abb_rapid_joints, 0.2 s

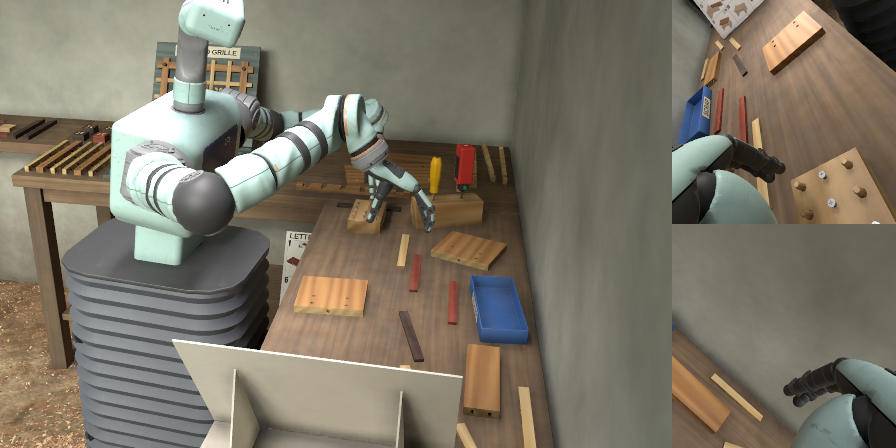R joints 90 74 -55 112 107 -103 92, 527 -213 357, -1 0 -100, 100 0 -1, 81, tips 13 -10 103, 18 89 104, 3 90 105. L joints -8 66 26 90 132 -112 -38, 332 534 110, -6 11 -99, -41 90 13, 81, tips 13 11 103, 17 -87 105, 3 -90 105. Torso joints 238. Base. Camera 705 -1411 893, -21 89 -41, 97 24 2
T_ROB_R: MoveAbsJ [90.4,73.9,-54.7,112.2,107.2,-103.0,91.6], vmax, fine, tool0;
T_ROB_R: g_MoveTo 80.6;
T_ROB_R: Set_thumb [12.7,-10.4,103.3];
T_ROB_R: Set_index [17.8,89.0,104.3];
T_ROB_R: Set_middle [3.4,89.7,105.3];
T_ROB_L: MoveAbsJ [-7.6,65.6,25.6,90.5,132.3,-112.0,-38.4], vmax, fine, tool0;
T_ROB_L: g_MoveTo 80.6;
T_ROB_L: Set_thumb [13.0,10.5,103.3];
T_ROB_L: Set_index [17.4,-87.0,104.9];
T_ROB_L: Set_middle [3.4,-90.0,105.4];
Set_torso [237.7];
Set_base [0.0,0.0,0.0];

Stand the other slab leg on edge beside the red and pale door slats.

T_ROB_R: MoveAbsJ [90.4,74.0,-54.6,112.4,107.1,-102.9,91.6], vmax, fine, tool0;
T_ROB_R: Set_thumb [12.6,-10.3,103.3];
T_ROB_R: Set_middle [3.4,89.6,105.3];
T_ROB_L: MoveAbsJ [-7.7,65.6,25.7,90.6,132.2,-112.0,-38.5], vmax, fine, tool0;
T_ROB_L: Set_thumb [13.1,10.5,103.3];
T_ROB_L: Set_index [17.7,-88.3,104.6];
T_ROB_L: Set_middle [3.4,-89.9,105.5];
Set_base [3.2,56.2,1.3];
